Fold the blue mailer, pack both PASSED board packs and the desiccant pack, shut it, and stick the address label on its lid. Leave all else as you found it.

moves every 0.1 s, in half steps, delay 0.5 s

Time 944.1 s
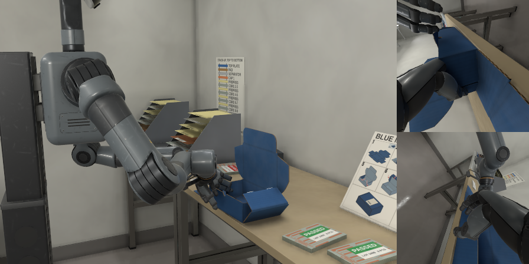C510 R507622592536591520468492595046t517516623i526578624m506578624r484580621e474567477 L528624639580548536457502590000t513465624i523453624m506455563r486457556e394586633

R584482458521486511500e493524514
R590488464527486513500
R593502485531484514500
R592518507531486512500
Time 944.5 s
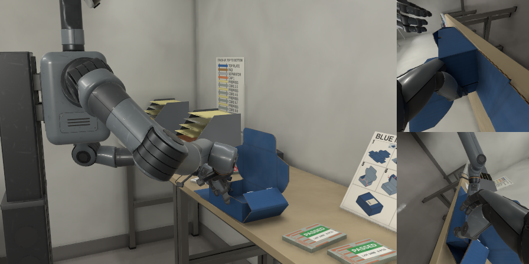C510 R519612576528591531464481591046t517516623i526578624m506578624r485578621e479550465 L528624639580548536457502590000t513465624i523453624m506455563r486457556e394586633

R579528522527488511500
R565532525524490509500
R535536524518492507500e531510600
R505540522514494507500
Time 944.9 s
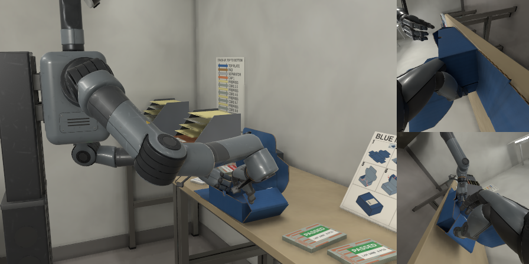C510 R537608568516585550457461581046t517516623i526578624m506578624r485578621e479553467 L528624639580548536457502590000t513465624i523453624m506455563r486457556e394585633

R489532523508498504500
R487518525
R487510527494500500500
R486504531490500502500
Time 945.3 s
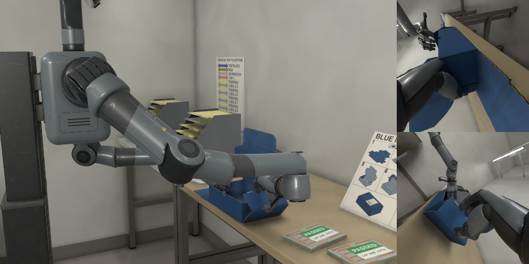C510 R552612573505573568454441567046t517516623i526578624m506578624r485578621e488559490 L528625639580548536457502590000t513465624i523453624m506455563r486457556e394585633

R488502533486500501500
R488504531484500499500
R491502530482498499500
R491504528478498499500
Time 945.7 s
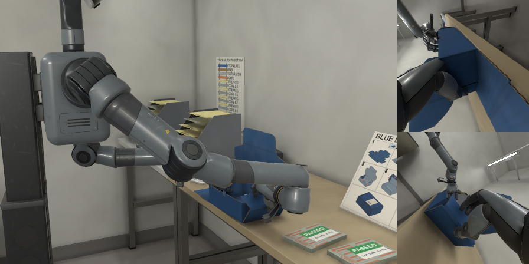C510 R550617577502569572454437562046t517516623i526578624m506578624r485578621e490561501 L528625639580548536457502590000t513465624i523453624m506455563r486457556e394586633

R495506524472500497500
R497508520464500494500
R499508518462500492500t500502500
R503510514462500492500t500502501e524470505
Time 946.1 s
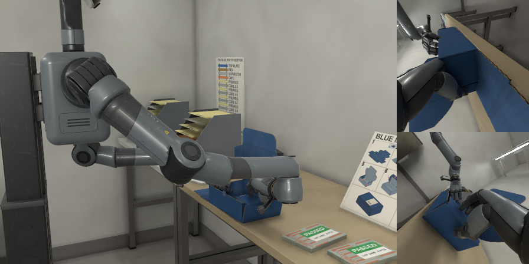C510 R547618584502576565454443568046t517515623i526578624m506578624r485578621e489562500 L528625639580548536457502590000t513465624i523453624m506455563r486457556e394586633

R505512514464502492500
R507512514466504492500
R507514514472504491500t500503500
R509514512478504491500
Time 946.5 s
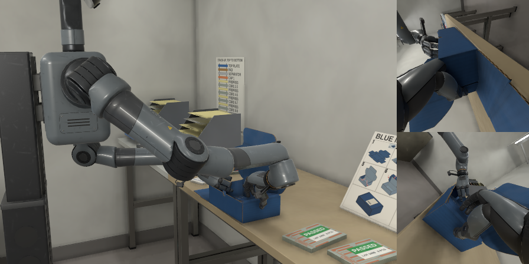C510 R545619588504590544452463579047t517514623i526578624m506578624r485578621e491560499 L528624639580548536458502590000t513465624i523453624m506455563r486457556e394586634

R508512508488504493500
hold
R502504502500500500500
hold
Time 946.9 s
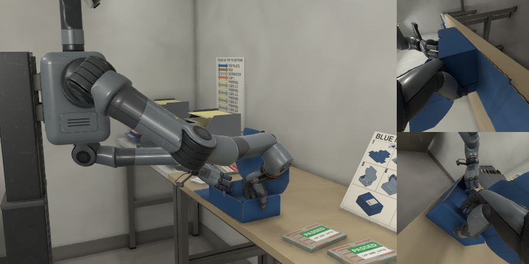C510 R546621589510598519452488587047t517515624i526578624m506578624r485578621e495554501 L528624639580548536457502590000t513465624i523453624m506455563r486457556e394586633

Rt500502499
R504504502500500498500m500496500r500496500
R510506500498500492500t500501499m500495500r500495500
R514510499499500486500
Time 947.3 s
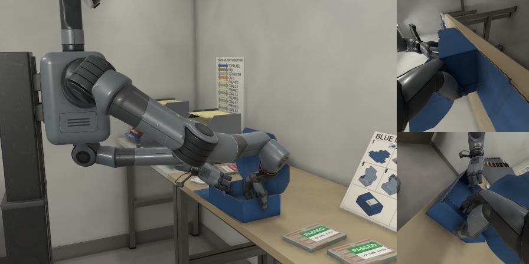C510 R547623590514598512453496588046t517515624i526578624m506578624r485578621e496553504 L527624639580548537457502590000t513465624i523453624m506455563r486457556e394586633

R516512499505502480500t500501500m500501500r500496500
R518514501511502477500t500509500i500496500m500499500
R518514499515500471500t500507500m500499500
R516514501518500469500r500499500
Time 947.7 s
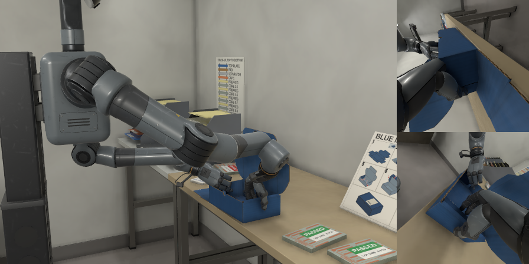C510 R547623590515598512453496588046t517516624i526578624m506577624r485577621e496553503 L527624639580548537457502590000t513465624i523453624m506455563r486457556e394586633

R516514499518500467500t500504500i500495500m500497500r500497500
R514512499516500467500
R510508498516500469500t500503500i500495500m500497500r500497500
R508506498513500475500t500504499i500495499m500497499r500497500
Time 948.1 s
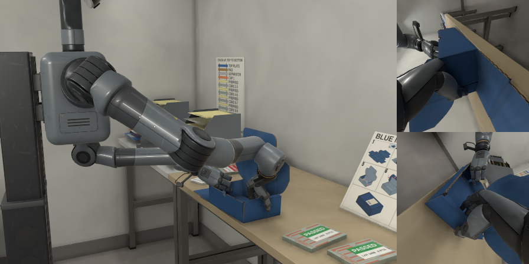C510 R551625590531594517454500589039t517520623i526577625m506574624r485572621e495555500 L527624640580548537457502590000t513465624i523453624m506455563r486457556e394586633

R506504498507502486500t500505499i500494499m500496499r500497500
Rt500506499i500494499r500497500
R504502502500500500500t500505499i500494499m500497500
Rt501506499i500494499m500497500r500498500
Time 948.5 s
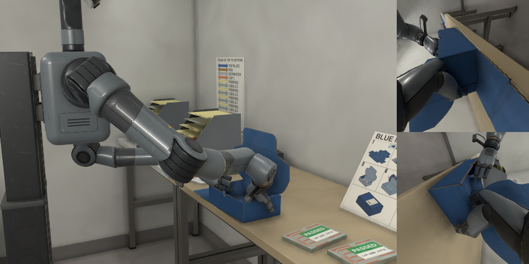C510 R554627590552581528453500588031t517525623i526574625m506571624r485569621e489560493 L527624639580548537457502590000t513465624i523453624m506455563r486457556e394586633

Rt501506499i500494499m500497500
Rt501507498i499494499m500497500r500498500 L502502502500500500500
Rt501508498i499493499m500497500r500498500
Rt501509498m500497500r500498500
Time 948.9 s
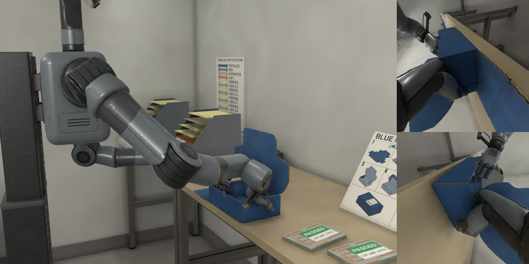C510 R555627590559574531454500589022t517530622i526570624m506567623r486565621e486562490 L528624639580548536457502590000t513465624i523453624m506455563r486457556e394586633

Rt501510497i500494499m500497499r500498500
Rt501511497i500494499m500496499r500498500
Rt501512496i499493498m500495498r500497500
R498502502502500498500t502513496 L500506498
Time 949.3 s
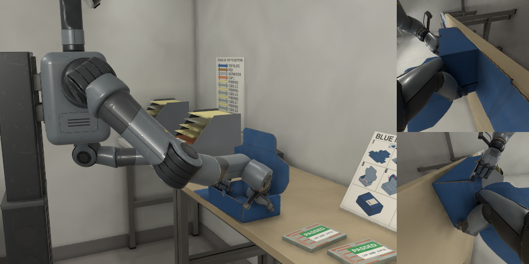C510 R555627590559574531454500589016t517533622i525567624m506564624r486564621e486562490 L527625640578551536457503590000t513465624i523453624m506455563r486457556e394586633

R498502502504500492500t502514496i500494499m500496499r500498500 L498512498506502494500
R496502502507500488500t502514495i500494499m500496499 L496518496508504490500
R496500502506500490500t502515495i500494499m500495499r500496499 L494520498
R498500504504498494500t503516494i500493498m500494498r500495498
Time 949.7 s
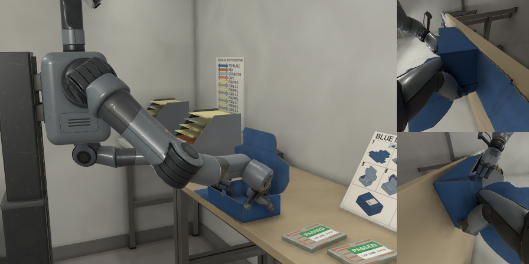C510 R556627590559574531454500589011t517535621i525563624m506562623r486561621e486562490 L528624640579549536457503590000t513465624i523453624m506455563r486457556e394586633

R500500504t503517494i499493498m500493498 Lt507470487i498524486
R500498504500500500500t503519492i499492497
R500498504t504520492i499491497m500493497 L496520498506502494500
Rt504521492m500492497
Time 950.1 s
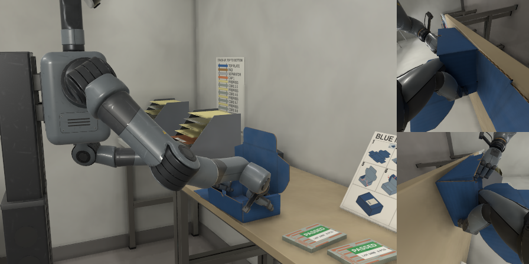C510 R556627589564570533454500589005t516538621i525559623m506560623r486560621e485563489 L528624639581546536458502591000t513465624i523453624m506455563r486457556e393585634

Rt504521491
hold
hold
Lt505478492i499517491
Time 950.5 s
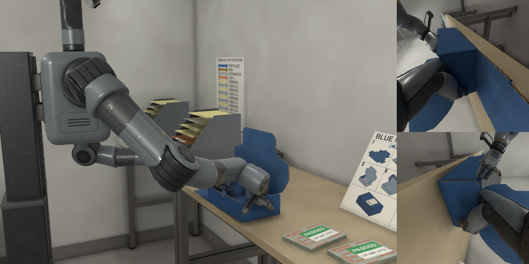C510 R556627589565568534453500588004t516538622i525558623m506559624r486559621e484563488 L528624639580548536458502591000t513465624i523453624m506455563r486457556e394586634

Lt501493499i499505498
Lt500501500i500499500
Lt500501500i500499500
Lt500501499i500498500
R500500504 Lt500501499i500498500
L496518500t502504499i501489501m500501502r500501502
Lt503505499i501489500m500500506r500502506
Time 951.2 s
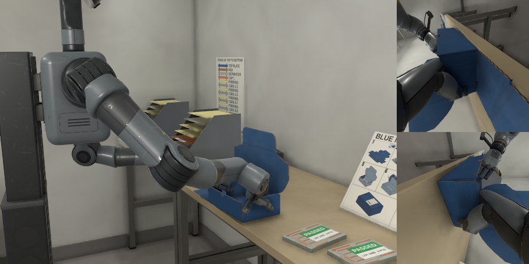C510 R556627589565568534453500588004t516538622i525558624m506559624r486559621e484563488 L528624639580548536458502591000t513466624i523453624m506455563r486457556e394586634

Lt504503500i501491501m500500506r500502507
Lt502500500m500500506r500502507
Lm500500505r500501505
Lt501498500m500500505
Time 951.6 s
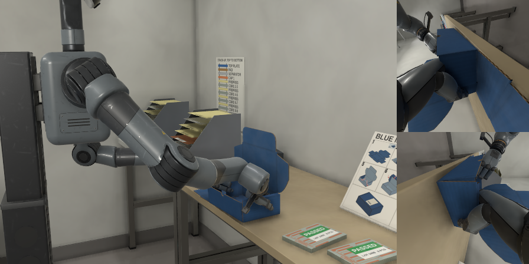C510 R556627589565568534453500588004t516538622i525558624m506559624r486559621e484563488 L528624639580548536458502591000t512469624i524450624m506455563r486457556e394586634

L498516500r500500502
Rm500491496 Lm500500502
hold
L500514500
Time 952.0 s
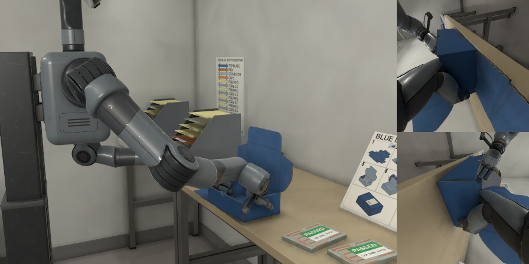C510 R556626589565568534453500588004t516538622i525558624m506559624r486559621e484563488 L528625639580548536458502591008t516472623i525439625m506456570r487459563e394586634

L500514502
L502514502
L504514502
L506514504
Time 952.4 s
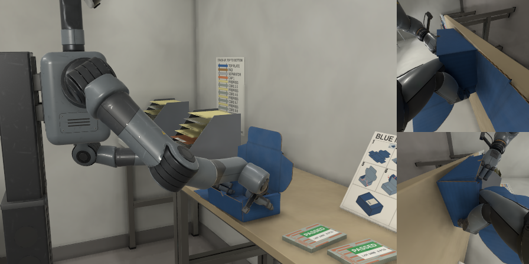C510 R556626589565568534453500588004t516538622i525558624m506558624r486559621e484563488 L528625639580548536458501591007t517471623i525439625m506456575r487460566e394586634

L506514506
L506516506
L506516504
L504516504
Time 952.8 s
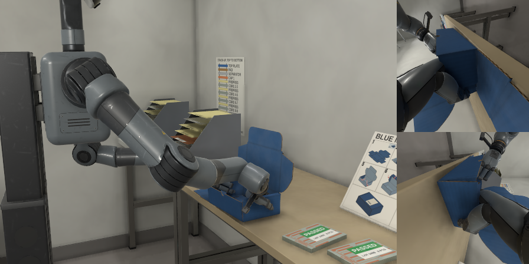C510 R556626589565568534453500588004t516538622i525558623m506558624r486559621e484563488 L528625639580547536458501591006t517471623i525439625m506456575r487460567e394585634

hold
L502514502
hold
L500514502
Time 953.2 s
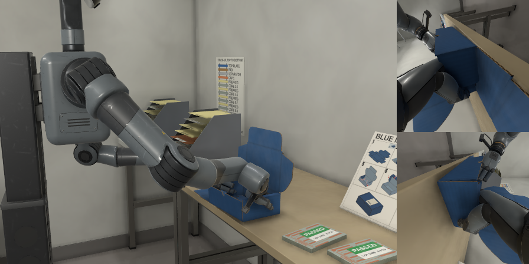C510 R556626589565568534453500588004t516538622i525558623m506558624r486559621e484563488 L529625640581547536458501591006t517471623i525439625m506456575r487460567e395585635

hold
Rt505521492i500493498m500490495 Lt500497500i500504500
Lt500496500i499506500
Lt500496500i499506499
Lt500502500i499507499
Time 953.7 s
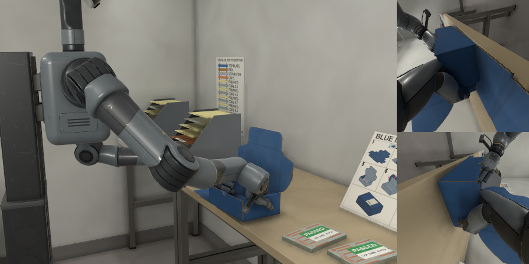C510 R556626589565568534453500588004t516538622i525558623m506558624r486559621e484563488 L530625640581547536458501591006t517471623i525439625m506456575r487460567e396585635

Lt500498500i499504499
Lt501490497i499510496m500500498r500500498
Lt502480493i498517491m500500497r500500497
Lt503476490i498520488
Lt503478491m500500497r500500497
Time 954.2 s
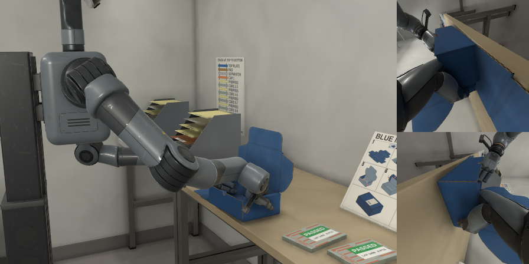C510 R555626589565568534453500588004t517538622i525558624m506558624r486559621e484563488 L530625640580547536458501591002t517468623i524443625m506456575r487460567e396585635

Lt503478491i498519489m500500497r500500497
Lm500500497
Lm500500497r500500497
L498514500m500500497
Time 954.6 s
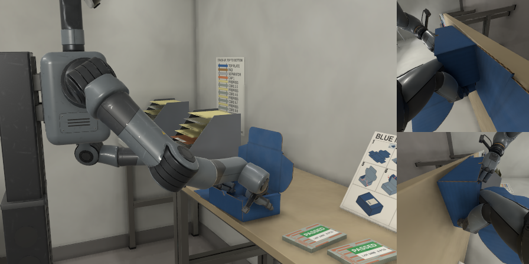C510 R555626589565568534453500588004t517538622i525558624m506558624r486559621e484563488 L530625640580547537458501591000t517466623i524450623m506456574r487460566e396585635

L498514498504500494500
L498516498504496496500m500500497r500499498
L496518498
L496520496502500496500
Lm500500498r500499498
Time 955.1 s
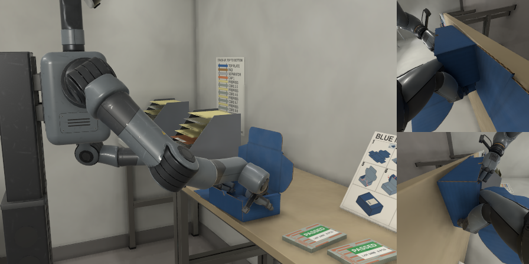C510 R556626589564568534453500588004t517538622i525558624m506558624r486559621e484563488 L530625640580547537458501591000t516464622i524451623m506455569r487460561e396585635

L494522498502500498500
L494524498502500500500
L492524498500500500500
hold
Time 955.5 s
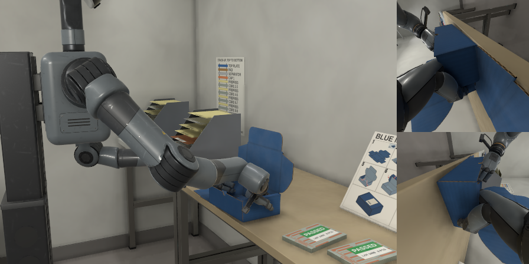C510 R556627589564568534453500588004t517538622i525558624m506558624r486559621e484563488 L530625640579547538456501590000t516464622i524451623m506455566r487459559e396586633

hold
hold
L492522498504500496500
L492524498
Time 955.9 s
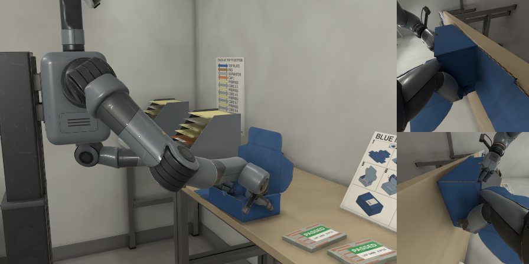C510 R555627589564568534453500588004t517538622i525558624m506558624r486559621e484563488 L530625640579549538456501590000t515464622i524451623m506455564r487458556e396586633

L492524496504502496500
hold
hold
Rt503517493i500495498r500497499
R502502504t503513495i500497499m500492495
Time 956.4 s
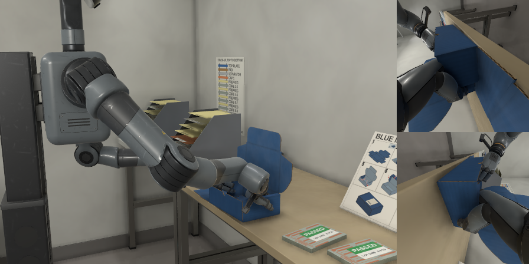C510 R555627589564568534453500588004t517538622i525558624m506558624r486559621e484563488 L530625640579549538456502590000t515464622i524451623m506455564r487458556e396586633

Rt503509497i500499500m500493496r500498499
R502502502t502507498m500494497
R502502502t502506498i501500500m500495498
Rt501505499m500496499r500499500
Rt501504499i500501500m500497499
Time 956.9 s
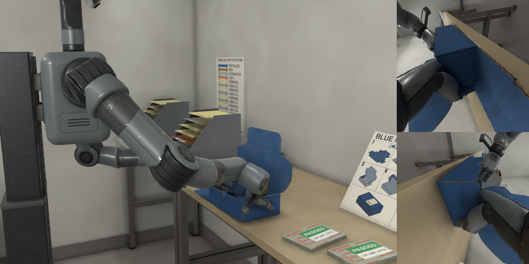C510 R555627589564568534453500588004t517538622i525558624m506558624r486559621e484563488 L530625640579549537456502590000t515464622i524451623m506455564r487458556e396586633

Rt501503499
R502502502t502504499i500498499
Rt502505499i500497499m500496498
Rt501505499
Rt501504499m500497499 L492524498502500498500
Ri500499500 L490526498500500500500
L490526498500502502500
Rt500504499 L492526496500502502500
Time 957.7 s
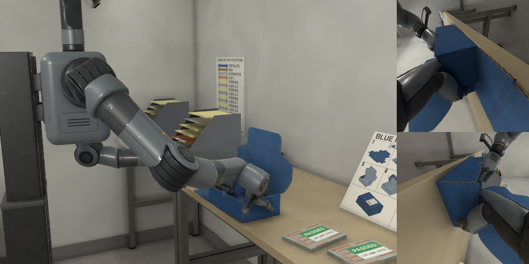C510 R555627589565568534453500588006t518536623i525559624m506558624r486559621e484564489 L530625640579549538456502590000t515464622i524451623m506455564r487458556e396586633

L492526498500502502500
L492524498500502502500
Rt500503499
Rt500502499i501500500m500498499
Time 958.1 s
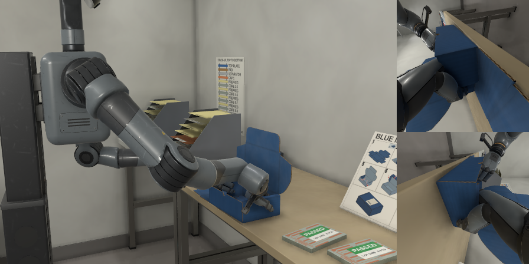C510 R555627589565568534453500588006t518536623i525559624m506558624r486558621e484564489 L530626640578551537456502590000t515464622i524451623m506455564r487458556e397586632

hold
hold
L494522498504502496500
L494522498504502494500
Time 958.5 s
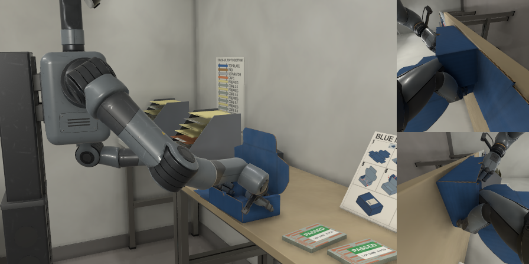C510 R555627589565568534453500588006t517536623i525559624m506558624r486558621e484564489 L529626640576554536456502590000t515464622i524451623m506455564r487458556e397586632

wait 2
R502510502t500504499i500498499
R502516502t500507498i500497499m500497499
R502522502t501508498
R500526502t502510498m500496499
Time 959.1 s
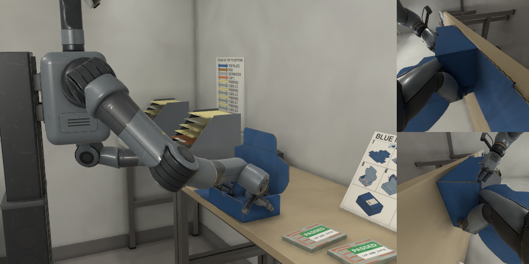C510 R555627589565568534453500588007t517535623i525559624m506558624r486558621e484564489 L529626640576553537456502590000t515464622i524451623m506455564r487458556e397586632

R500532500500500500500t502511497i500497499
R500538500500500498500t503512496r500498499
R500540498500498494500t502512496i500496499
R498542498502498490500
R498544496507498488500r500499500
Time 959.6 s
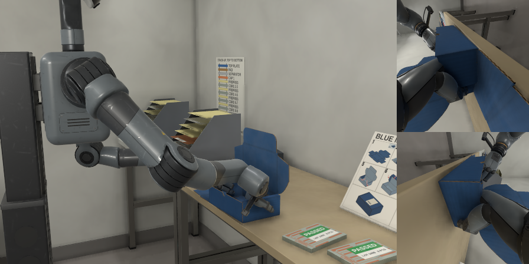C510 R556628590565568534453500588005t516536623i524558624m506558624r486558621e484564489 L529626640576553537456502590000t515464622i524451623m506455564r487458556e397586632

R498546496507498484500
hold
R496548494506500492500
hold
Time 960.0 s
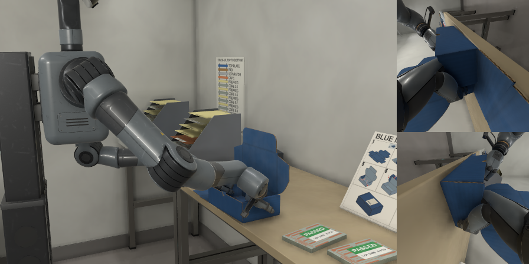C510 R556629590566567534454500589005t515535623i524557623m506557624r486558621e484564491 L529626639577553537456502590000t515464622i524451623m506455564r487458556e397586632

hold
R494540496512502503500t500508498i500497499m500497499
R494530496512504507500t500503500i500499500m500499500
R496520498512504509500t500499500i500501500m500501500r500501500
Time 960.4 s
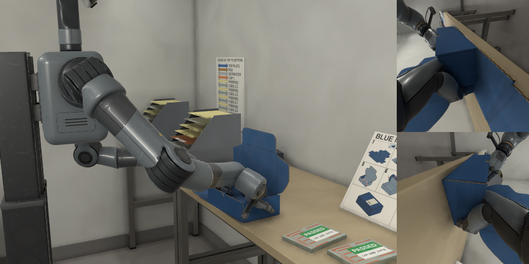C510 R556629590570563535453504588005t517536623i524558624m506557625r486558621e483565491 L528626639576553537455502589000t515464622i524451623m506455564r487458556e397586632

R498508498508498502500t501499500i500501500m500501500r500501500 L502522502
R500498498502496496500t501498500i500502500m500502500r500502500 L502522502
R500494498t501498500i500503500m500502500r500502500
R502494500502498498500t501496500i500503500m500503500r500504500
